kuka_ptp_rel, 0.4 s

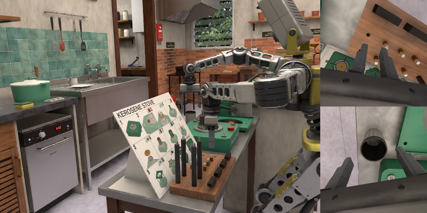R joints 107 13 -123 56 -59 77 107, 576 -129 895, -1 0 -100, -95 -30 1, 83. L joints 86 84 -93 128 86 -85 58, 319 332 846, 0 -1 -100, -25 97 0, 24. Torso joints 334. Base. Camera 35 1324 1207, 44 -87 -20, -90 -44 -4

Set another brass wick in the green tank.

R: PTP_REL {A1 0.07, A2 0.05, A3 -0.01, A4 0.16, A5 -0.02, A6 -0.04, A7 0.08}
L: PTP_REL {A1 -5.63, A2 2.84, A3 -3.41, A4 -2.48, A5 -5.20, A6 7.82, A7 -1.97}
